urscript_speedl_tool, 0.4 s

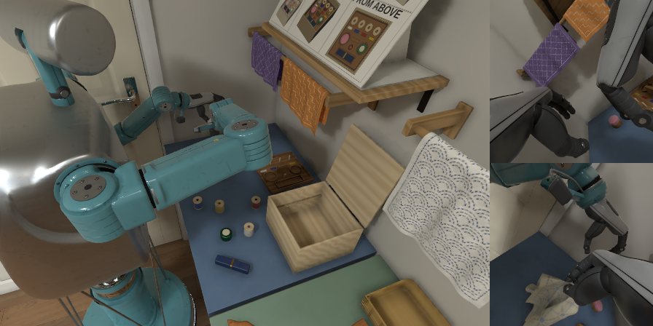R -95 657 841, 0 100 -1, -24 1 97, 0, tips 16 46 121, 21 57 125, 4 53 123. L -99 614 970, 46 85 27, -73 53 -43, 52, tips 16 -13 124, 21 -80 125, 4 -81 126. Base. Camera 807, 1 67 75, 100 -2 0

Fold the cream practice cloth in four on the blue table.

speedl(in_tool([-0.021, -0.046, -0.062, -0.01, -0.01, 0.33]), a=5) # right
rq_move(255) # right
set_thumb([0.000, 0.000, 0.000]) # right
set_index([0.000, 0.000, 0.000]) # right
set_middle([0.000, 0.000, 0.000]) # right
speedl(in_tool([0.000, 0.000, 0.000, 0.00, 0.00, 0.00]), a=5) # left
rq_move(117) # left
set_thumb([0.000, 0.000, 0.000]) # left
set_index([0.000, 0.000, 0.000]) # left
set_middle([0.000, 0.000, 0.000]) # left
set_base([0.000, 0.000, 0.000])
